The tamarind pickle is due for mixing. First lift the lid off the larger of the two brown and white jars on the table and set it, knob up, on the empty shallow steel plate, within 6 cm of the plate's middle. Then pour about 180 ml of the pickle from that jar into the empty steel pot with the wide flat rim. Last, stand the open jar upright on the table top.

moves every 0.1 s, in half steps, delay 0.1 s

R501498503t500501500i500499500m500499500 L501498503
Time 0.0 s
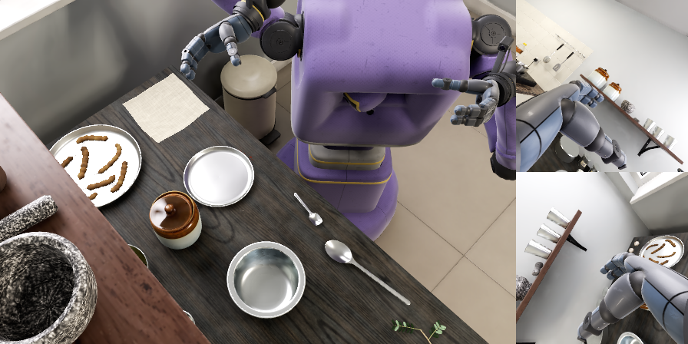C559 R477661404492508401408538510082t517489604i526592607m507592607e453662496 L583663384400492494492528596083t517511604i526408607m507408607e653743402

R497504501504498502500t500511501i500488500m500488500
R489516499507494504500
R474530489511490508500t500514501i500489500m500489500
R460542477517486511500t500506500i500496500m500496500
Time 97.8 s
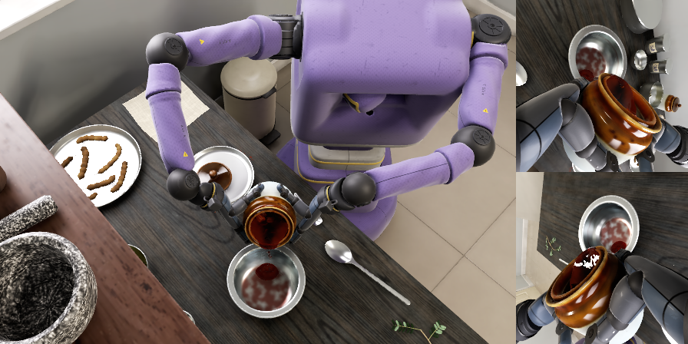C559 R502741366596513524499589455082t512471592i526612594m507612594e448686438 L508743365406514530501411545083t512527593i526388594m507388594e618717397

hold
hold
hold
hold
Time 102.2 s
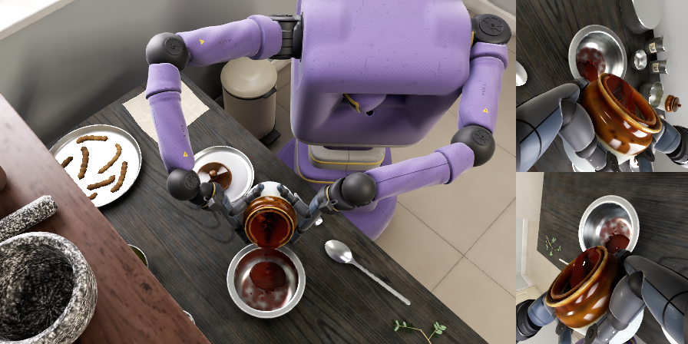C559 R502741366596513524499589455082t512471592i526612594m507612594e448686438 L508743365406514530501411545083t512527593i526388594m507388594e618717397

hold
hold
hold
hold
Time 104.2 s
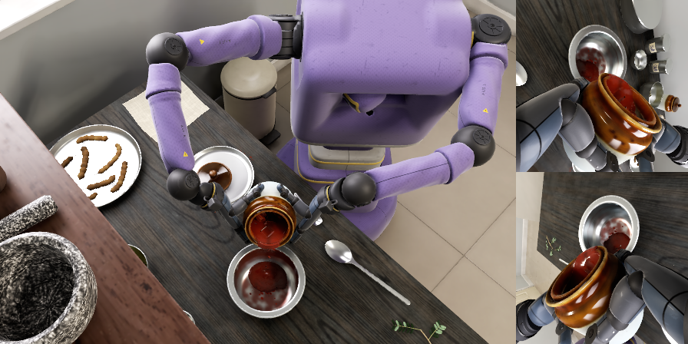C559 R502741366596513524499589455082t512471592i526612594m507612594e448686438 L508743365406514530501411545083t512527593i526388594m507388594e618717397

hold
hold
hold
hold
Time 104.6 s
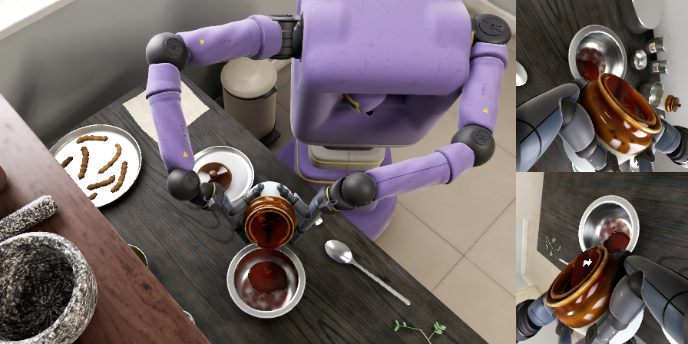C559 R502741366596513524499589455082t512471592i526612594m507612594e448686438 L508743365406514530501411545083t512527593i526388594m507388594e618717397

hold
hold
hold
hold
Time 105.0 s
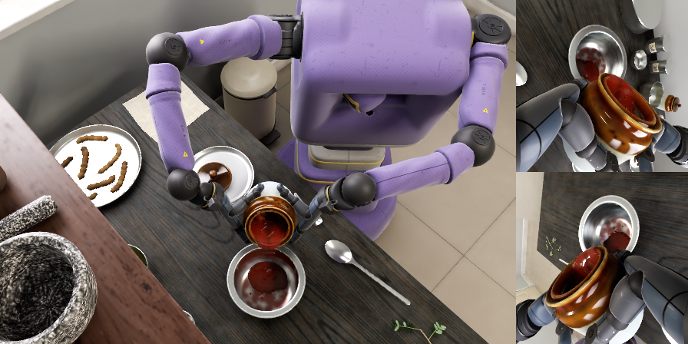C559 R502741366596513524499589455082t512471592i526612594m507612594e448686438 L508743365406514530501411545083t512527593i526388594m507388594e618717397

hold
hold
hold
hold
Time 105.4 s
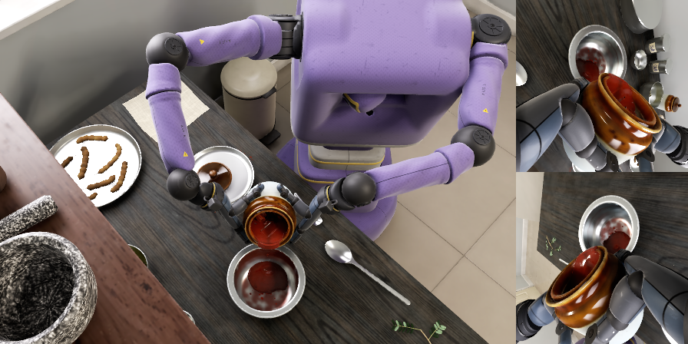C559 R502741366596513524499589455082t512471592i526612594m507612594e448686438 L508743365406514530501411545083t512527593i526388594m507388594e618717397

hold
hold
hold
hold
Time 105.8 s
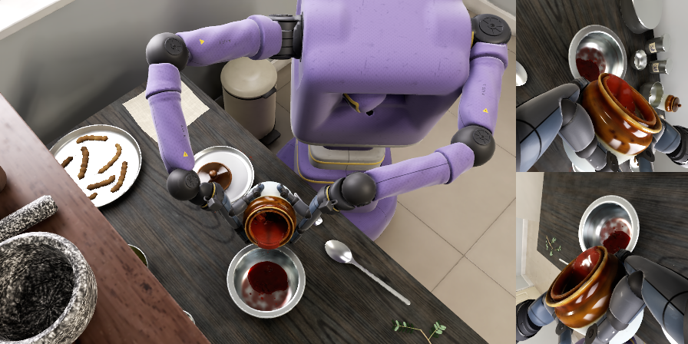C559 R502741366596513524499589455082t512471592i526612594m507612594e448686438 L508743365406514530501411545083t512527593i526388594m507388594e618717397

hold
hold
hold
hold
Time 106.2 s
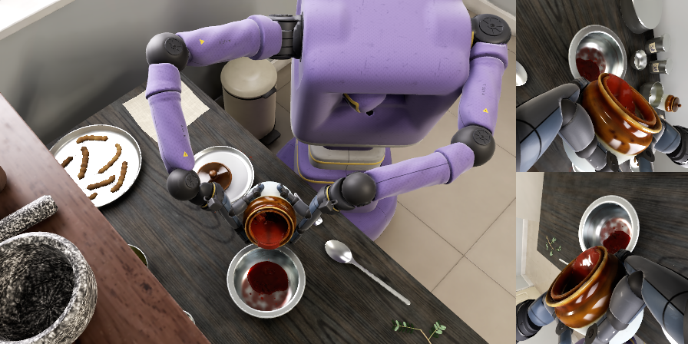C559 R502741366596513524499589455082t512471592i526612594m507612594e448686438 L508743365406514530501411545083t512527593i526388594m507388594e618717397

hold
hold
hold
hold
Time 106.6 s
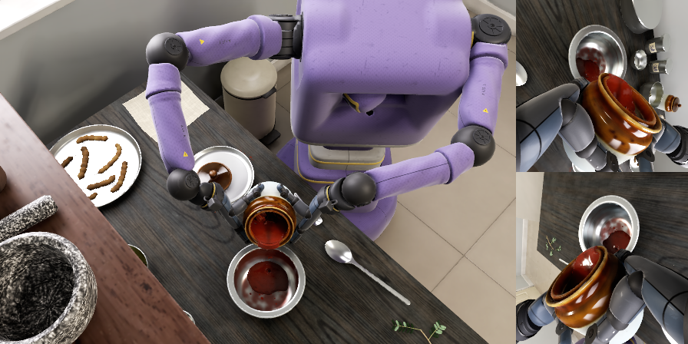C559 R502741366596513524499589455082t512471592i526612594m507612594e448686438 L508743365406514530501411545083t512527593i526388594m507388594e618717397

hold
hold
hold
hold
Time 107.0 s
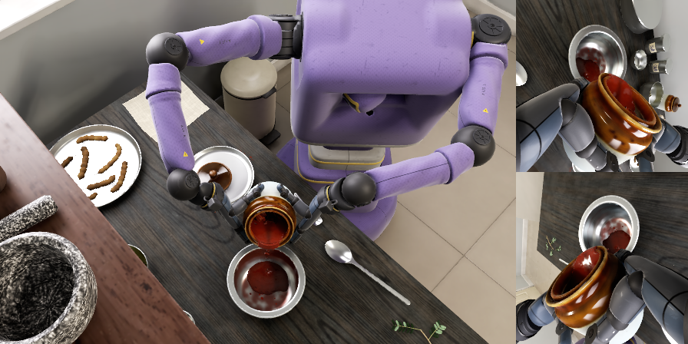C559 R502741366596513524499589455082t512471592i526612594m507612594e448686438 L508743365406514530501411545083t512527593i526388594m507388594e618717397

hold
hold
hold
hold
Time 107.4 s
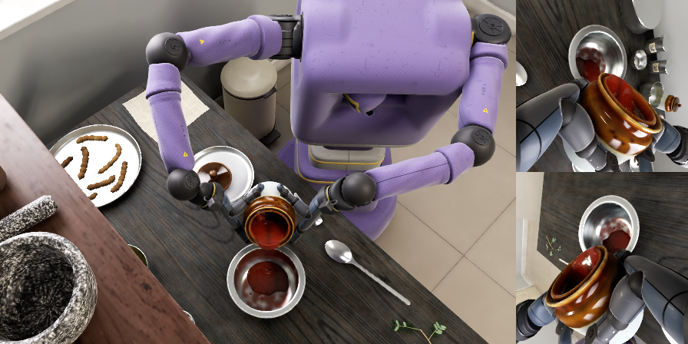C559 R502741366596513524499589455082t512471592i526612594m507612594e448686438 L508743365406514530501411545083t512527593i526388594m507388594e618717397

hold
hold
hold
hold
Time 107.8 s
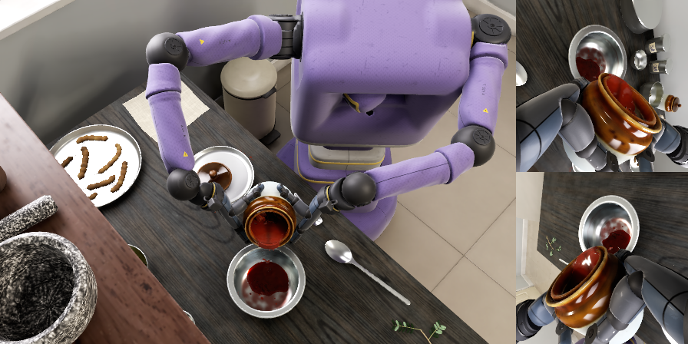C559 R502741366596513524499589455082t512471592i526612594m507612594e448686438 L508743365406514530501411545083t512527593i526388594m507388594e618717397

hold
hold
hold
hold
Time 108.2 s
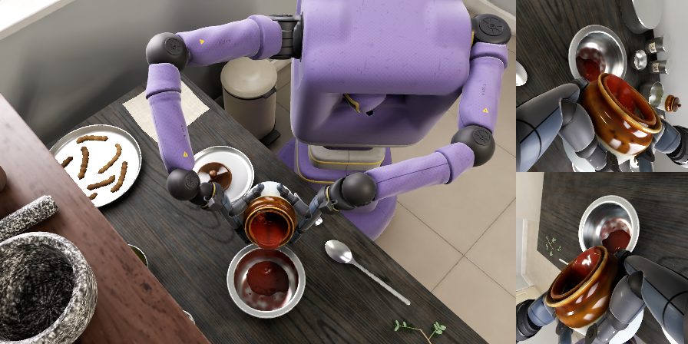C559 R502741366596513524499589455082t512471592i526612594m507612594e448686438 L508743365406514530501411545083t512527593i526388594m507388594e618717397

hold
hold
hold
hold
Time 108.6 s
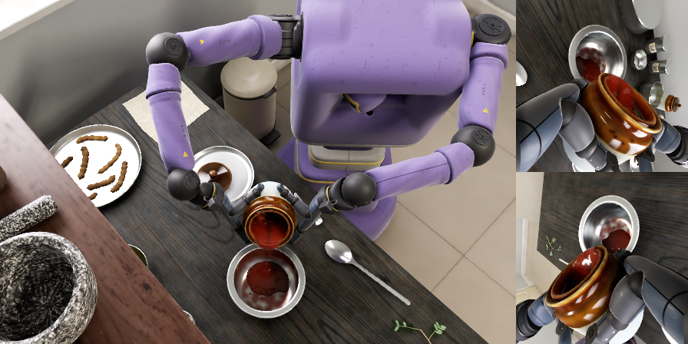C559 R502741366596513524499589455082t512471592i526612594m507612594e448686438 L508743365406514530501411545083t512527593i526388594m507388594e618717397

hold
hold
hold
hold
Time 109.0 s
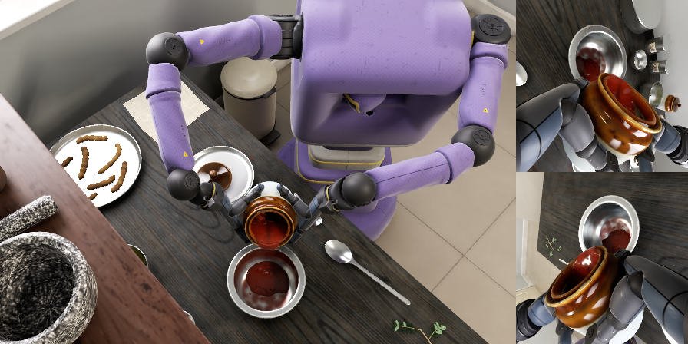C559 R502741366596513524499589455082t512471592i526612594m507612594e448686438 L508743365406514530501411545083t512527593i526388594m507388594e618717397

hold
hold
hold
hold
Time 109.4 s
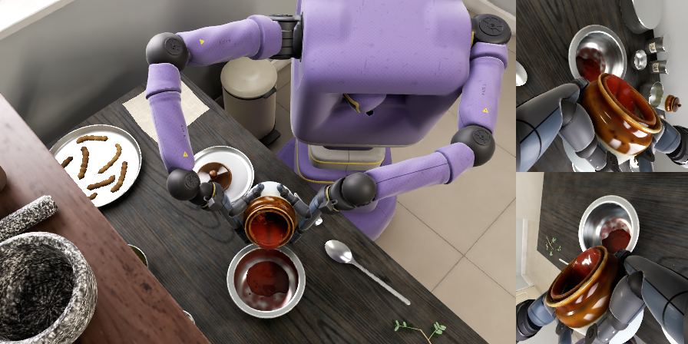C559 R502741366596513524499589455082t512471592i526612594m507612594e448686438 L508743365406514530501411545083t512527593i526388594m507388594e618717397

hold
hold
hold
hold
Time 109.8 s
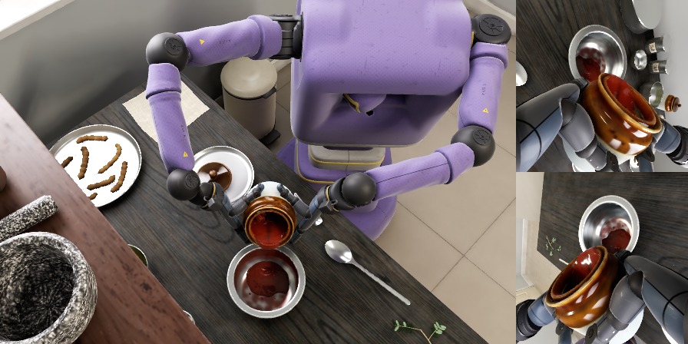C559 R502741366596513524499589455082t512471592i526612594m507612594e448686438 L508743365406514530501411545083t512527593i526388594m507388594e618717397

hold
hold
hold
hold
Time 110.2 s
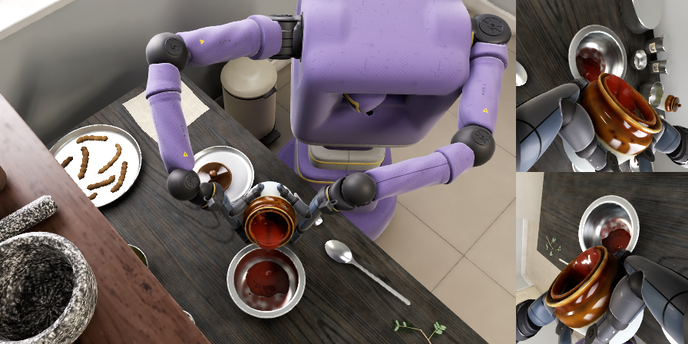C559 R502741366596513524499589455082t512471592i526612594m507612594e448686438 L508743365406514530501411545083t512527593i526388594m507388594e618717397

hold
hold
hold
hold
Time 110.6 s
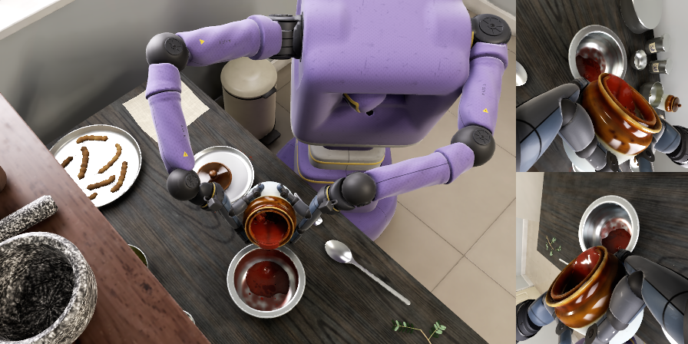C559 R502741366596513524499589455082t512471592i526612594m507612594e448686438 L508743365406514530501411545083t512527593i526388594m507388594e618717397

hold
hold
hold
hold
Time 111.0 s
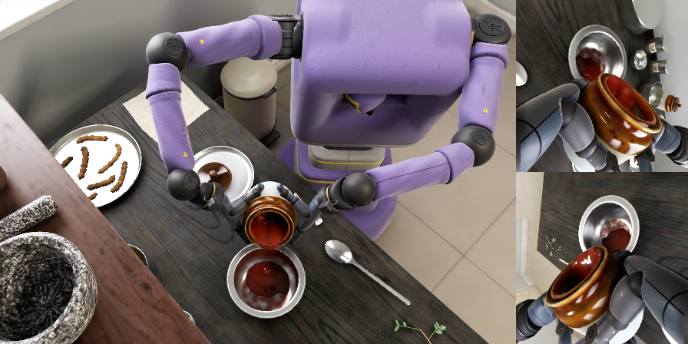C559 R502741366596513524499589455082t512471592i526612594m507612594e448686438 L508743365406514530501411545083t512527593i526388594m507388594e618717397

hold
hold
hold
hold
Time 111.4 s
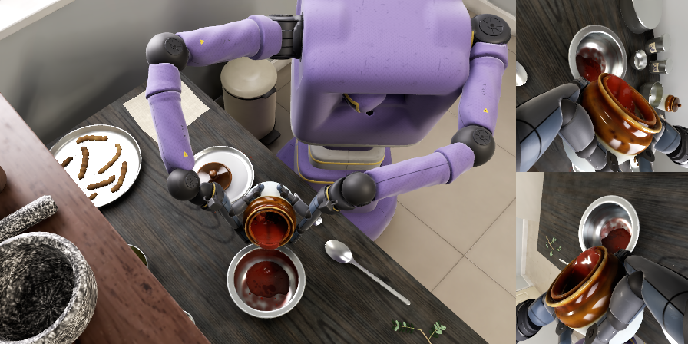C559 R502741366596513524499589455082t512471592i526612594m507612594e448686438 L508743365406514530501411545083t512527593i526388594m507388594e618717397

hold
hold
hold
hold
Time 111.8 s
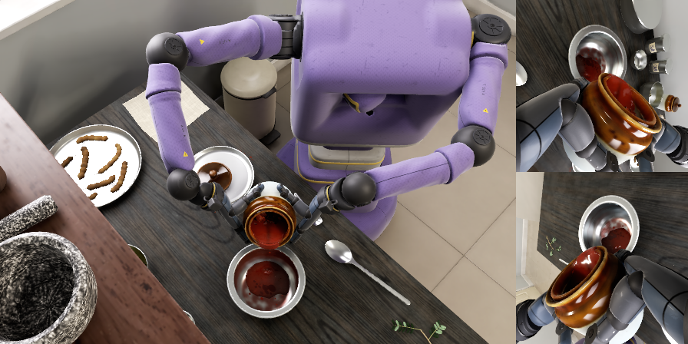C559 R502741366596513524499589455082t512471592i526612594m507612594e448686438 L508743365406514530501411545083t512527593i526388594m507388594e618717397

hold
hold
hold
hold
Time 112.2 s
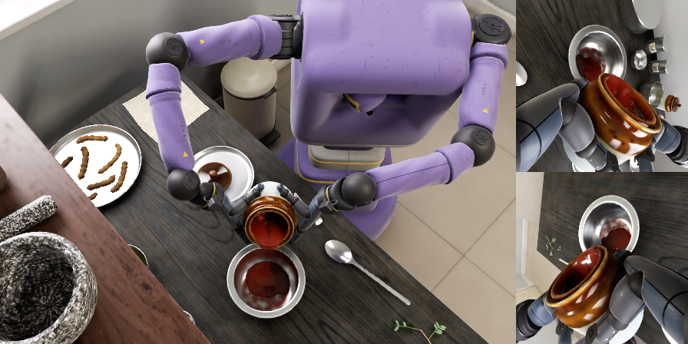C559 R502741366596513524499589455082t512471592i526612594m507612594e448686438 L508743365406514530501411545083t512527593i526388594m507388594e618717397

hold
hold
hold
R520488504502500501500 L485486510503502499500
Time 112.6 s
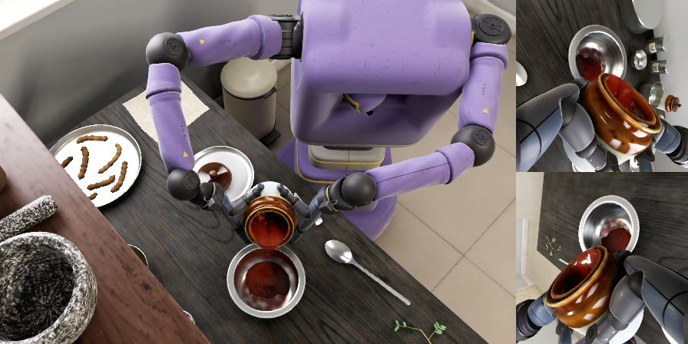C559 R502741366596513524499589455082t512471592i526612594m507612594e448686438 L508743365406514530501411545083t512527593i526388594m507388594e618717397

R520488504504500502500
R520486504504498502500 L487486511504502500500
R521486502506498501500 L487486511504500500500
R521488502506498501500 L487486511505500498500
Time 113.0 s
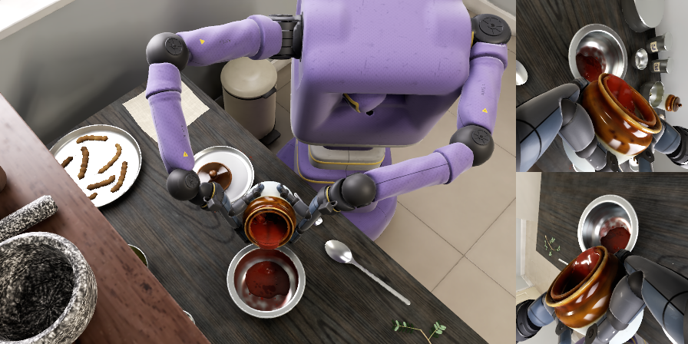C559 R502740366596513524499590457082t512471592i526612594m507612594e449686437 L508743365406513531501410543083t512527593i526388594m507388594e617717397

R520488504506498501500 L485486510507502499500
R520486504506498501500 L485486510506502501500e474488507
R521486502506498501500 L487486511504502500500e477484506
R521486502504500500500 L488486510503502499500
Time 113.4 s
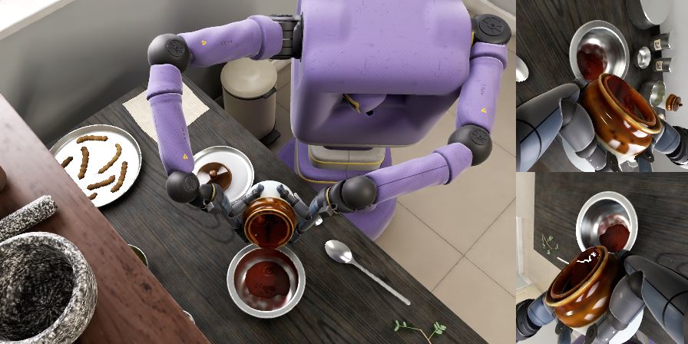C559 R502740366596511525499592462082t512471592i526612594m507612594e450685436 L508743365406511531501407538083t512527593i526388594m507388594e616717397

R520488504504500502500 L487488511503502499500
R520488504502498501500 L485488510503500499500
L487488511
hold
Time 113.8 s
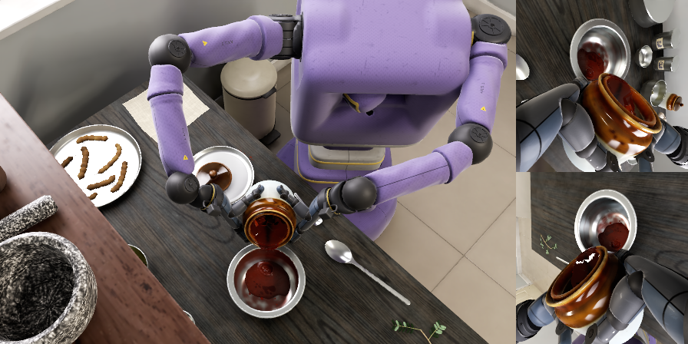C559 R502740366596510525499593464082t512471592i526612594m507612594e450685435 L508742365406511531501407536083t512527593i526388594m507388594e616716397

hold
hold
hold
hold
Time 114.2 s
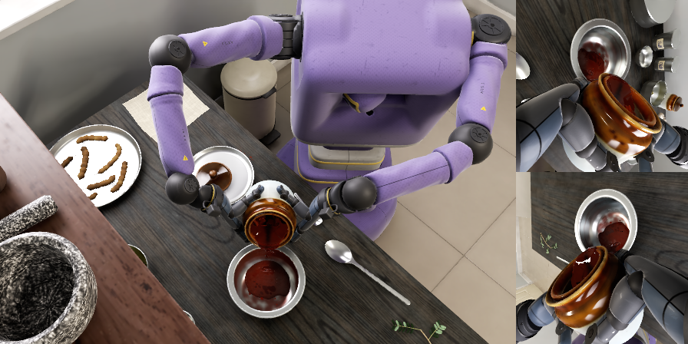C559 R502740366596510525499594465082t512471592i526612594m507612594e450685435 L508742365406511531501406535083t512527593i526388594m507388594e616716397

hold
hold
hold
hold
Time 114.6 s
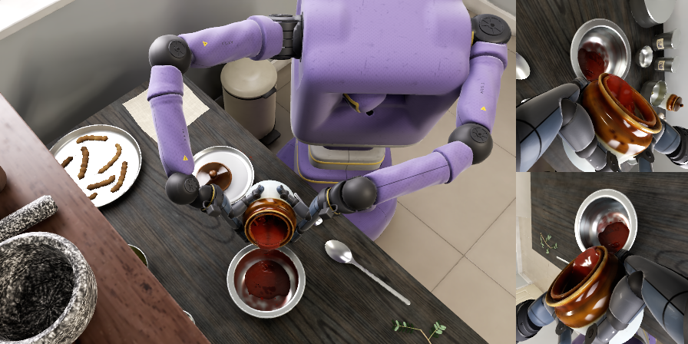C559 R502740366596510525499594465082t512471592i526612594m507612594e450685435 L508742365406511531501406535083t512527593i526388594m507388594e616716397

hold
hold
hold
hold
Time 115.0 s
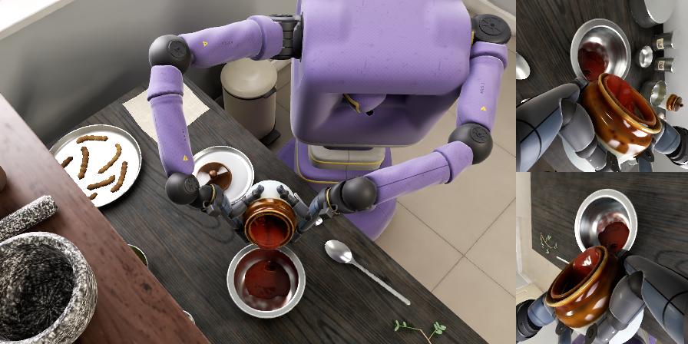C559 R502740366596510525499594465082t512471592i526612594m507612594e450685435 L508742365406511531501406535083t512527593i526388594m507388594e616716397

hold
hold
hold
hold
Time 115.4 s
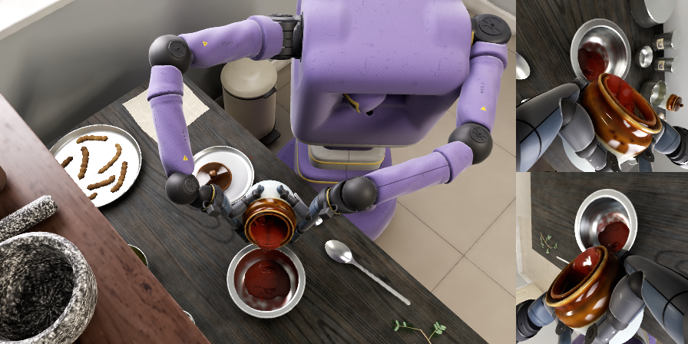C559 R502740366596510525499594465082t512471592i526612594m507612594e450685435 L508742365406511531501406535083t512527593i526388594m507388594e616716397

hold
hold
hold
hold
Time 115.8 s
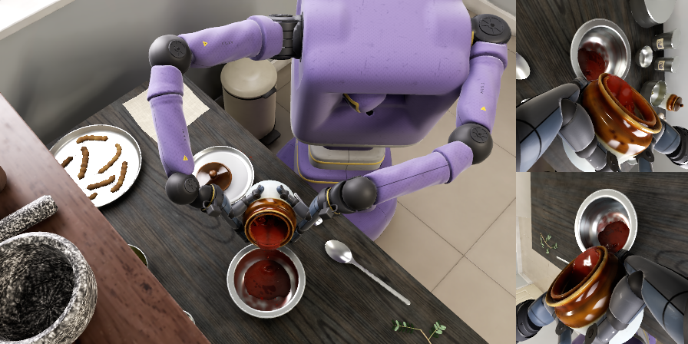C559 R502740366596510525499594465082t512471592i526612594m507612594e450685435 L508742365406511531501406535083t512527593i526388594m507388594e616716397

hold
hold
hold
hold
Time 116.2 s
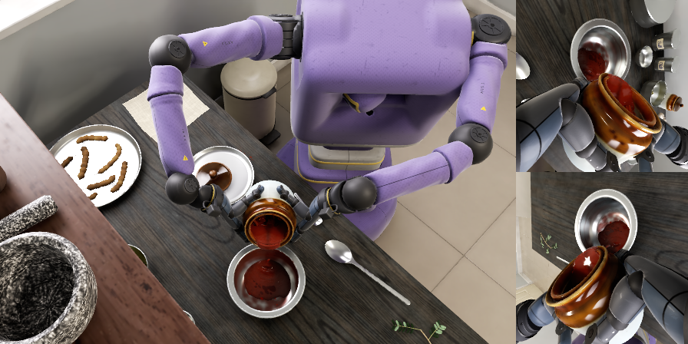C559 R502740366596510525499594465082t512471592i526612594m507612594e450685435 L508742365406511531501406535083t512527593i526388594m507388594e616716397

hold
hold
hold
hold
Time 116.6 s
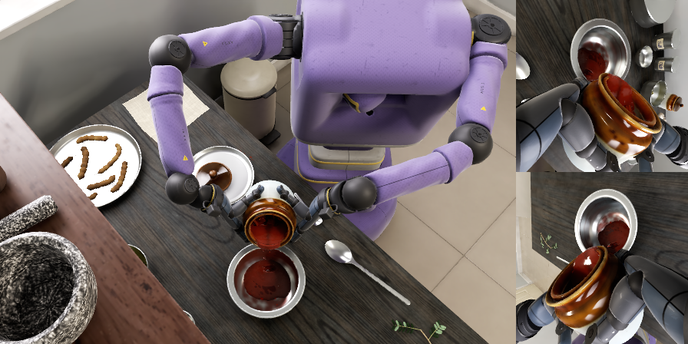C559 R502740366596510525499594465082t512471592i526612594m507612594e450685435 L508742365406511531501406535083t512527593i526388594m507388594e616716397

hold
hold
hold
hold
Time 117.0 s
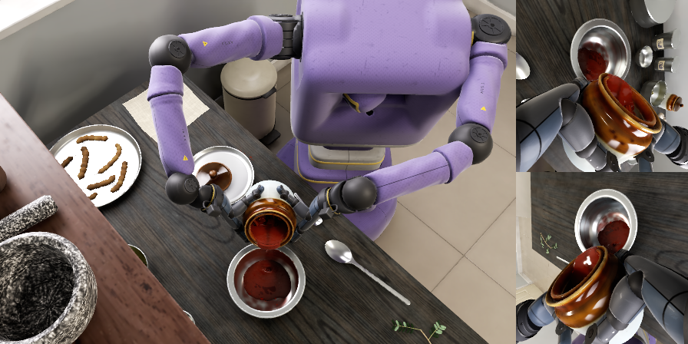C559 R502740366596510525499594465082t512471592i526612594m507612594e450685435 L508742365406511531501406535083t512527593i526388594m507388594e616716397

hold
hold
hold
hold
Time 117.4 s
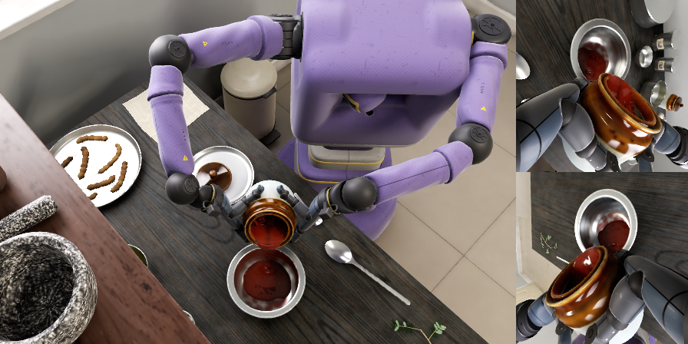C559 R502740366596510525499594465082t512471592i526612594m507612594e450685435 L508742365406511531501406535083t512527593i526388594m507388594e616716397

hold
hold
hold
hold
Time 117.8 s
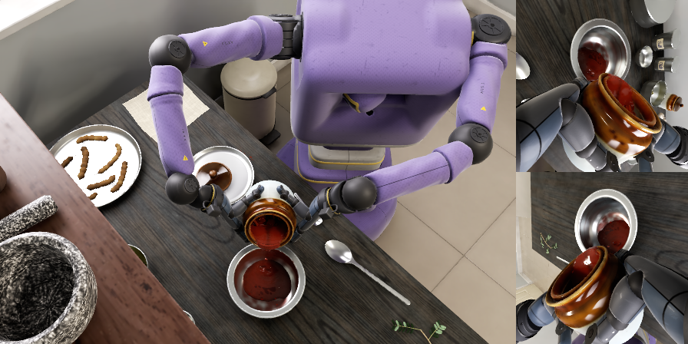C559 R502740366596510525499594465082t512471592i526612594m507612594e450685435 L508742365406511531501406535083t512527593i526388594m507388594e616716397

hold
hold
hold
hold
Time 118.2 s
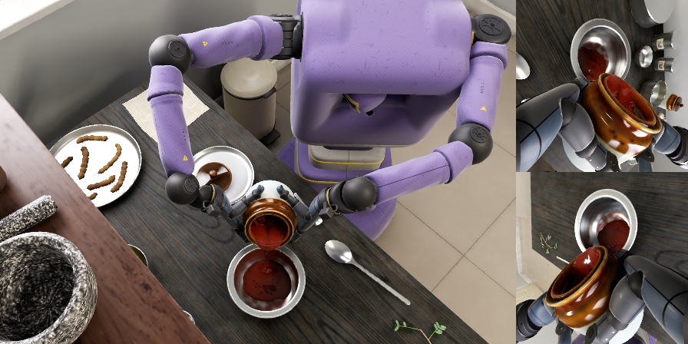C559 R502740366596510525499594465082t512471592i526612594m507612594e450685435 L508742365406511531501406535083t512527593i526388594m507388594e616716397

hold
hold
hold
hold
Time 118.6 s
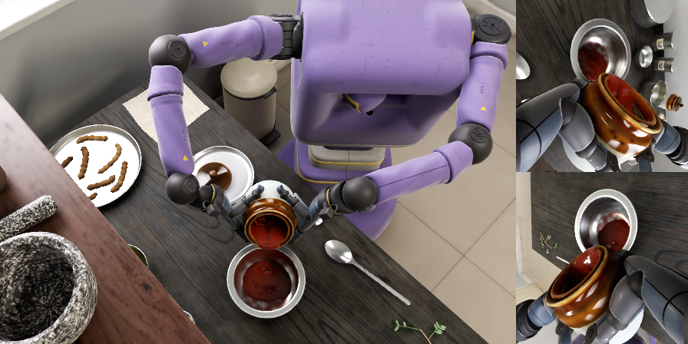C559 R502740366596510525499594465082t512471592i526612594m507612594e450685435 L508742365406511531501406535083t512527593i526388594m507388594e616716397

hold
hold
hold
hold
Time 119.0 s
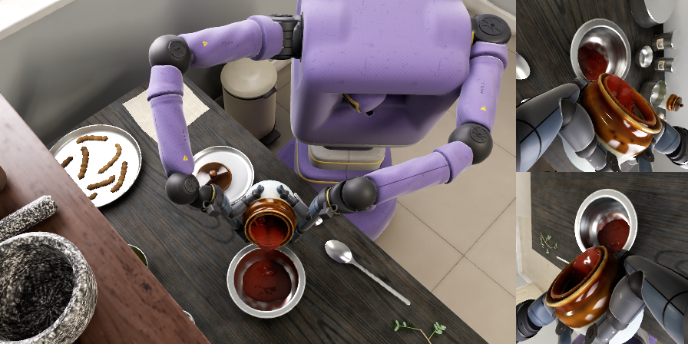C559 R502740366596510525499594465082t512471592i526612594m507612594e450685435 L508742365406511531501406535083t512527593i526388594m507388594e616716397

hold
hold
hold
hold
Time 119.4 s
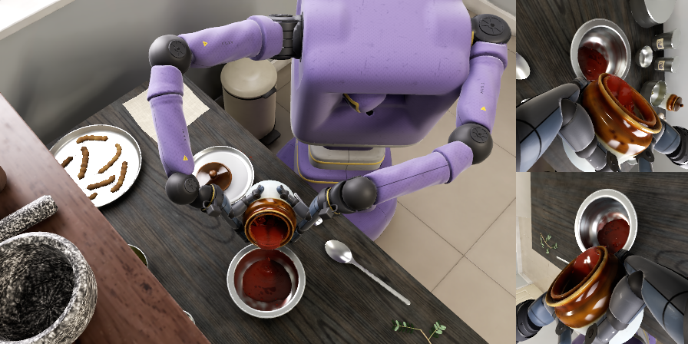C559 R502740366596510525499594465082t512471592i526612594m507612594e450685435 L508742365406511531501406535083t512527593i526388594m507388594e616716397

hold
hold
hold
hold
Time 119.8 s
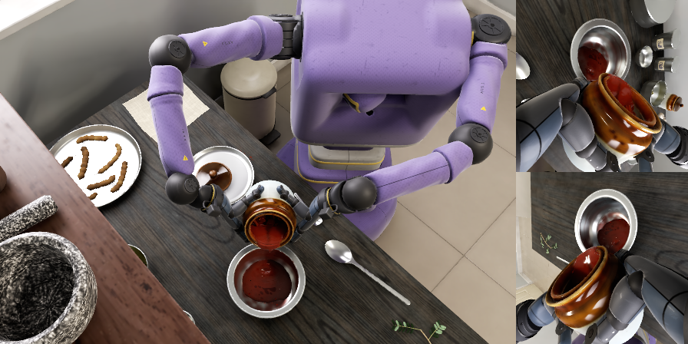C559 R502740366596510525499594465082t512471592i526612594m507612594e450685435 L508742365406511531501406535083t512527593i526388594m507388594e616716397

hold
hold
hold
hold
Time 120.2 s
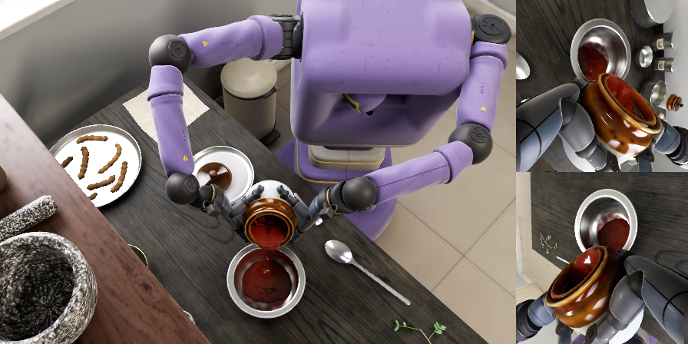C559 R502740366596510525499594465082t512471592i526612594m507612594e450685435 L508742365406511531501406535083t512527593i526388594m507388594e616716397

hold
hold
hold
hold
